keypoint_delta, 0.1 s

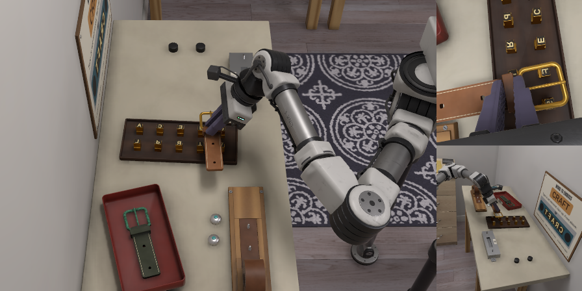R 17 1114 958, -54 84 -3, -7 0 100, 12. Camera 1990, 2 78 63, 100 -3 0

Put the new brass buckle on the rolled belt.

R534499439500502515502502491
